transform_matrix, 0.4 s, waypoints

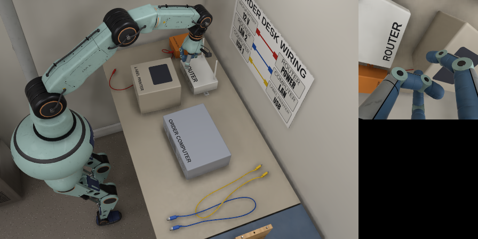R 591 129 197, -18 1 -98, -98 7 18, 33, tips 0 28 103, 20 11 147, -20 12 146. Base. Camera 186 -856 1308, 19 52 -83, 94 -34 1
matrix: -0.074 -0.982 -0.176 0.591 -0.997 0.073 0.012 0.129 0.001 0.177 -0.984 0.197; gripper: 0.033; thumb: 0.000 0.028 0.103; index: 0.020 0.011 0.147; middle: -0.020 0.012 0.146
base: 0.000 0.000 0.000

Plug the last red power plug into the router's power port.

gripper: 0.046; thumb: 0.000 0.011 0.130; index: 0.035 0.020 0.149; middle: -0.036 0.021 0.149
base: -0.001 0.000 0.000
